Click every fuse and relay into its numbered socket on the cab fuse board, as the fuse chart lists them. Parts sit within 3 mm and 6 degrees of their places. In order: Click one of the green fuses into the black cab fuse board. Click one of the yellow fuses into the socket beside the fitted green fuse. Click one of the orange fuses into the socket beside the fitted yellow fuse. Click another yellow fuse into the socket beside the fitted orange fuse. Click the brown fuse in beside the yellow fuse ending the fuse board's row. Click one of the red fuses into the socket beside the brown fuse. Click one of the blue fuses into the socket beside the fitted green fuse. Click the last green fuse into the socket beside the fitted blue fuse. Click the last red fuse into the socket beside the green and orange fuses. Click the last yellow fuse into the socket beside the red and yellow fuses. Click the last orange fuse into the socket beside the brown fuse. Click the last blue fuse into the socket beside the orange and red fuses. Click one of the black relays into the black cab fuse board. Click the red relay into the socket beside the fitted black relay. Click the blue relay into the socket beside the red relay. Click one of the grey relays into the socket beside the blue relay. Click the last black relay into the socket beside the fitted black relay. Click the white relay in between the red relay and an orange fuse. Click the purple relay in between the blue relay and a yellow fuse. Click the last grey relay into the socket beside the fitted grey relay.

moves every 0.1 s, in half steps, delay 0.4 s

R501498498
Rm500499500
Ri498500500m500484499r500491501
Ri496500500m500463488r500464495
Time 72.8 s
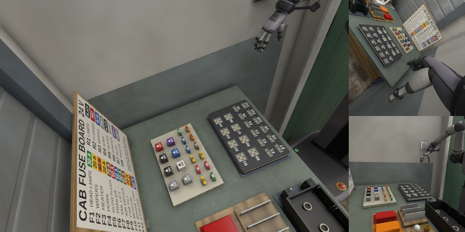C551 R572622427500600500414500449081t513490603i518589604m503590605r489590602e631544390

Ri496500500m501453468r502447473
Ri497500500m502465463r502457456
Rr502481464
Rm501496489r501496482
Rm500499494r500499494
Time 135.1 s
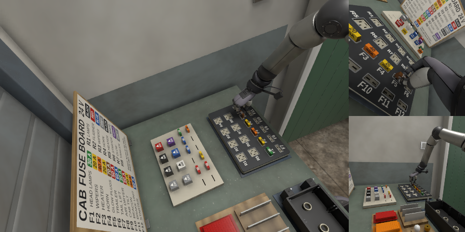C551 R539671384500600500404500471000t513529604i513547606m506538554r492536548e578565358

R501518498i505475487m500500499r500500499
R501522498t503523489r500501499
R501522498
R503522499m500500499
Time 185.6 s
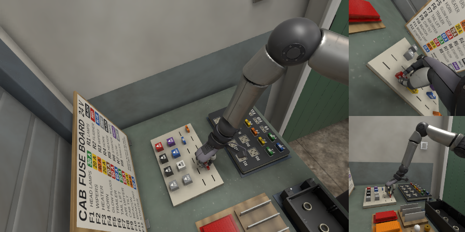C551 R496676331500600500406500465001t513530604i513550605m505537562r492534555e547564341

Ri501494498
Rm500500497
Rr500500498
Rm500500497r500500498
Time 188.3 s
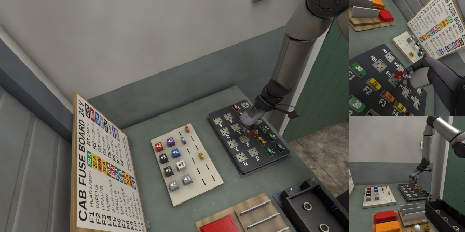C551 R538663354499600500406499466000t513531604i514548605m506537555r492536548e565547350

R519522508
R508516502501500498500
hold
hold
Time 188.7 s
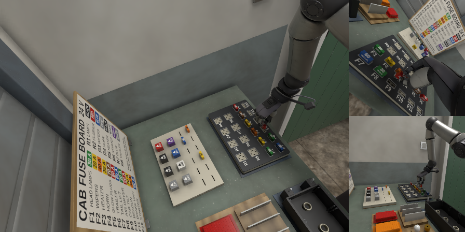C551 R555666364499600500405499468000t513531604i514548605m506537555r492536548e565551355

hold
hold
hold
hold
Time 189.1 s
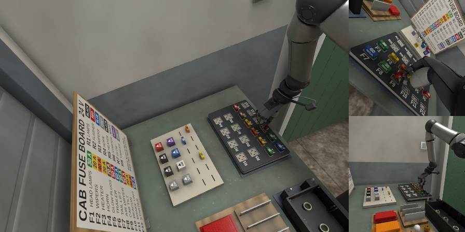C551 R557668365500600500405500468000t513531604i514548605m506537555r492536548e565554358

R499500497
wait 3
R499502497499504502500
R501504498498508504500
R501508498
R501510498
R498510499
R499512497t502506499
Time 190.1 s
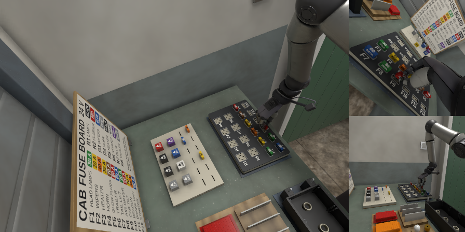C551 R556669365500600500405500468000t513531604i514548605m506537555r492536548e565554358

hold
hold
hold
hold
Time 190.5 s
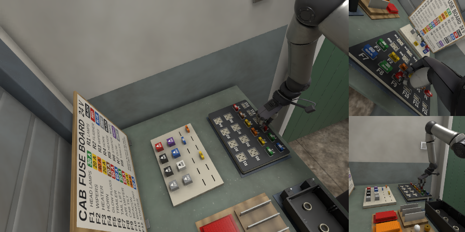C551 R556670365498600499404498471000t513531604i514548605m506537555r492536548e565556360

R500504500t502512496i502488495
R503506499t503520492i504480491
R503512499t503523489i504477488m500501499
R503518499r500500499
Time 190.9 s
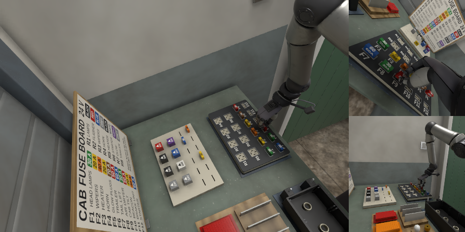C551 R556671364498600499404498471000t513531604i514548605m506537555r492536548e565557361

R501522498m500501499
R500522500m500500499
R500520500
hold
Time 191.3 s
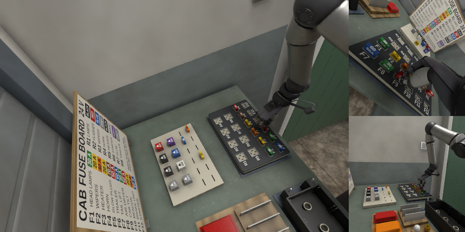C551 R557671365498600499404498471000t513532604i513547605m506537554r492536548e565557361

R500504500
R499496497
R499492497
R499492497
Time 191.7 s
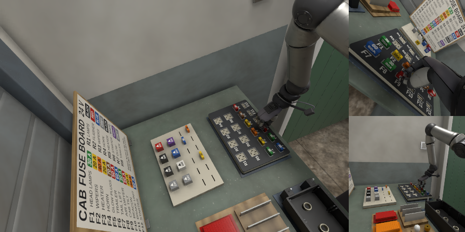C551 R557674365498600499404498471000t513532604i514547605m506538553r492536547e565559363

hold
hold
hold
R501496498t502518493i503483493
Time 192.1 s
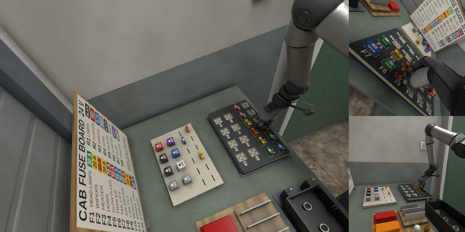C551 R557673365498600499404498471000t513532604i514547604m506538553r492536547e565559362

Rt501506498i501494498
R501486498t500499500i500501500
R499476497t500498500i499502500
R491466495t500497500i499503500
R479464489t500497500i499503500
R453470482t500496500m500500502r500499502e502466471
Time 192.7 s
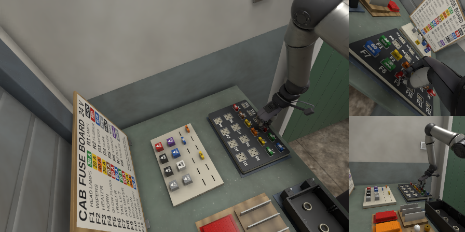C551 R557673365498600499404498471000t513530604i514548605m506538553r492536547e565559362

R425478471500498500500i500503500m500498503r500499504
R395486462500496500500m500498504r500498505
R375492454t500499500i500502500m500498504r500499505
R364496448501496498500m500500506r500500504
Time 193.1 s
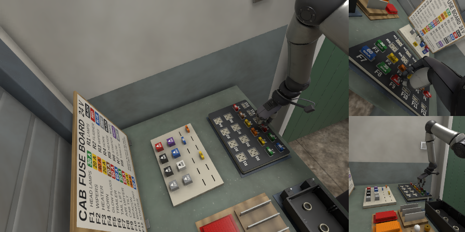C551 R555668364498600499404498471005t513527604i513551605m506538553r492536547e565555359

R358498447501496498500m500502504r500500503
R356496446m500501503
R355496445500494500500e474520486
R356496446e472528489
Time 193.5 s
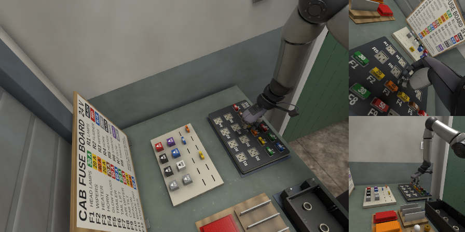C551 R539666359499600499405498469007t513525604i513554605m506535558r492534553e564551354

R362498449502496501500e470536493
R377502455502496501500e468540492
R396506461
R426512472
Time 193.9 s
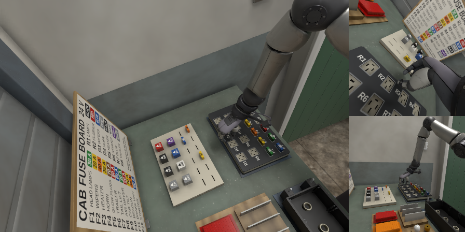C551 R516666350500600499406500467008t513525604i513554605m506536562r492534555e559552350

R453514482
R475514491
hold
R497504496
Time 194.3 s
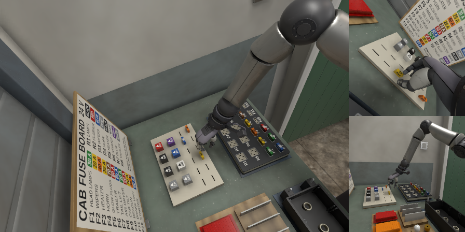C551 R497667343500600500406500465008t513525604i513554605m506536562r492534555e554558348

hold
hold
hold
hold
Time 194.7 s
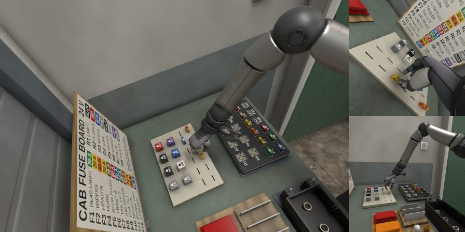C551 R492669342500600500406500465008t513525604i513554605m506536562r492534555e551562347

hold
R503498499
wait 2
R503508499
R502518501
R502528501
R500530500t500503500i500497500
R501526498t500504500i500496500
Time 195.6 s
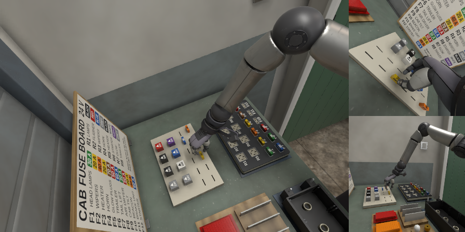C551 R492670342500600500406500465008t513525604i513554605m506536562r492534555e551562347

R501518498t500504500
Rt499504500i500496500
Rt499504500i500496500
Rt500504500i501496500
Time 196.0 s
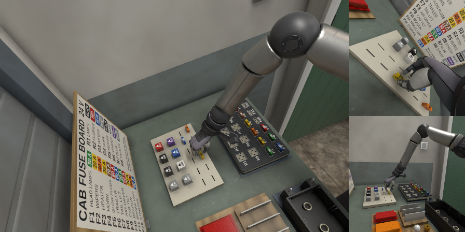C551 R492673342500600500406500465008t513525604i513554605m506536562r492534555e550565347

Rt500501500i500499500
R503500499t501505498i501495498m500500499r500500499
Rt501507497i501493497m500500497r500500497
Rt501508498i501492498
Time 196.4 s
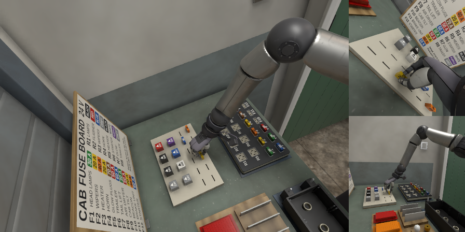C551 R492676342500600500406500465001t512530604i513549605m506536562r492534555e549567347

Ri501493498m500500497
Rm500500497r500500498
Rr500500498
hold
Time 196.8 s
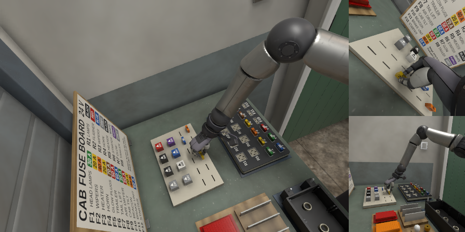C551 R492676342500600500406500465000t513530604i513548605m506536561r492534554e549567347

Rm500500498r500500498
R501498498
R501492498
R501484498m500501499r500501499
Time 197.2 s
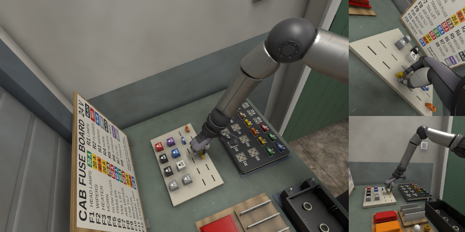C551 R492676342500600500406500465000t513530605i513548605m506536557r492534551e549567347

R501472498
R505462498
R513446505
R527438512
R554442526e547444523
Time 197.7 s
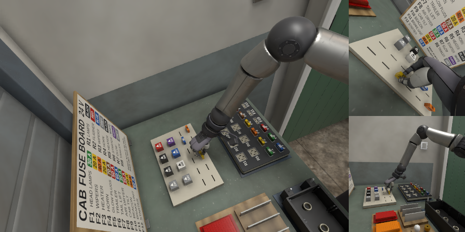C551 R492675342500600500406500465000t513530605i513548605m506537555r492534549e549567347

R580456541
R608474557500502500500
R624486566
R632494570
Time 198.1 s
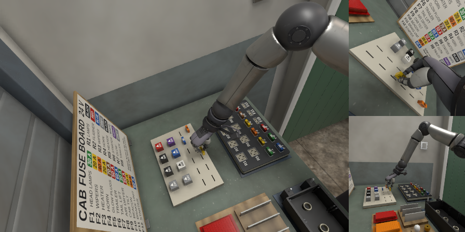C551 R494667343500600500406500465000t513530605i513548605m506538555r492535549e552561347

R634498571500502500500e529476509
R636500572e521482507
R636500572501504498500e505492498
R633500573e499502502
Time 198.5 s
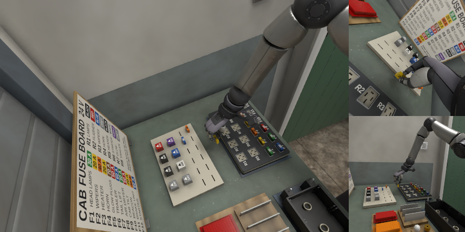C551 R510662353499600500406499465000t513530605i513548605m506538555r492535549e561553352

R628502570
R614508563500502500500
R595516551
R566524533
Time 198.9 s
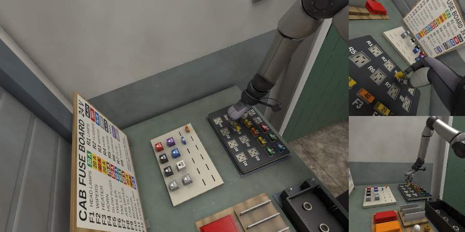C551 R532663364499600500406499467000t513530605i513548605m506538555r492535549e565549354

R540528519
R519524508
R508516502
R503508499
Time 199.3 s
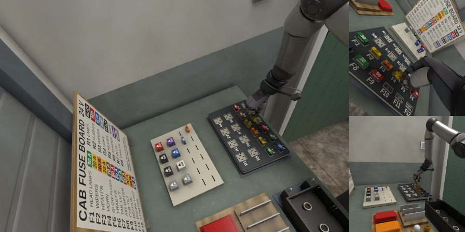C551 R549664374499600500405499468000t513530605i513548605m506538555r492535549e566552357

R501504498
hold
hold
hold
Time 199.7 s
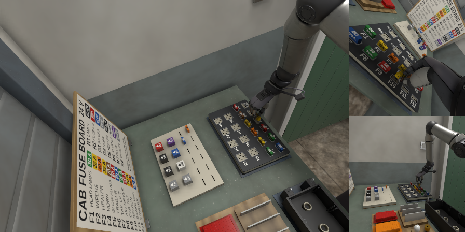C551 R553668376499600500405499468000t513530605i513548605m506538555r492535549e566555361

hold
hold
hold
R498498499
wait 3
R502502496500504500500
R502504496500508500500
R502508496
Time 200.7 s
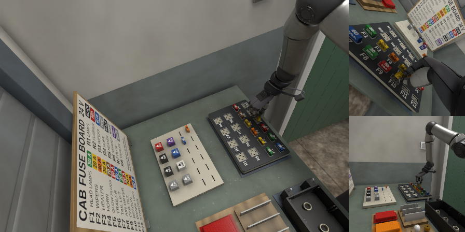C551 R552668376499600500405499468000t513530605i513548605m506538555r492535549e566556361

R501510498
R501512498
R501512498
hold
hold
